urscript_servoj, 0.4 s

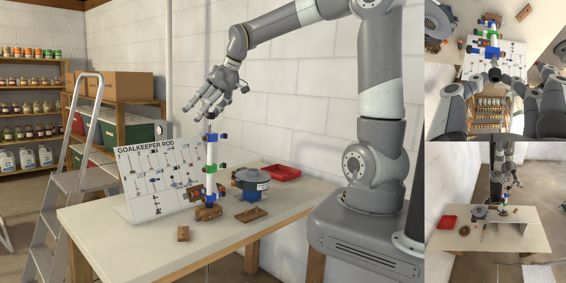R joints 33 0 28 104 -12 59 -108, 607 -39 413, 43 1 -90, 7 100 5, 22, tips 0 -25 175, 30 95 176, 0 21 177, -30 102 174. Torso joints 712. Base. Camera -67 818 546, 60 -77 -22, -78 -62 2
servoj([0.5802, 0.0053, 0.4825, 1.8211, -0.2065, 1.0291, -1.8925])
rq_move(217)
set_thumb([0.000, -0.025, 0.175])
set_index([0.030, 0.095, 0.176])
set_middle([0.000, 0.021, 0.177])
set_ring([-0.030, 0.102, 0.174])
set_torso([0.712])
set_base([0.000, 0.000, 0.0000])

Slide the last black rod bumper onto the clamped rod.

servoj([0.5771, 0.0165, 0.4786, 1.8668, -0.1889, 0.9634, -1.8761])
rq_move(243)
set_thumb([0.000, -0.004, 0.167])
set_middle([0.000, -0.009, 0.163])
set_ring([-0.030, 0.108, 0.170])
set_base([0.000, 0.000, 0.0001])
